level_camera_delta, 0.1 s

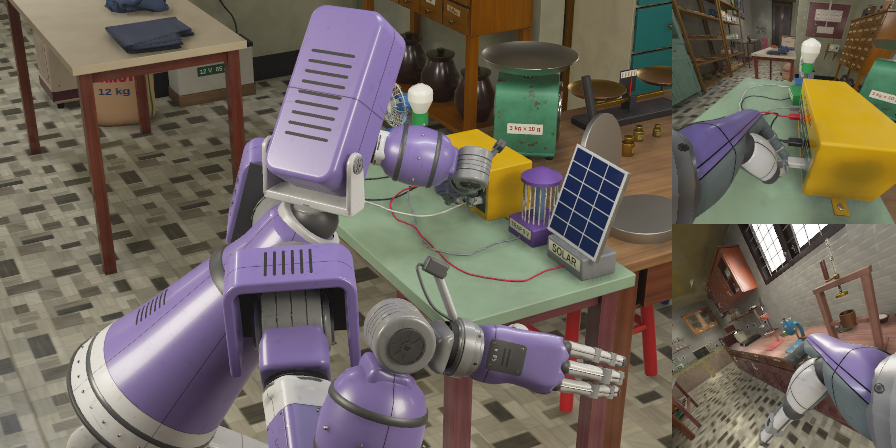R 253 699 1072, 61 49 63, 76 -12 -64, 96, tips 15 -12 123, 21 106 124, 4 106 125, -13 107 122. L 257 982 2104, 41 80 43, 71 1 -70, 0, tips 10 -43 122, 16 -59 126, 7 -43 68, -10 -41 60. Base. Camera 1030, -1 44 90, 100 3 0

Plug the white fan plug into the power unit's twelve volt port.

R501500501500500500500 L503502502500515499501t506501501i501511497m500500500r500500499
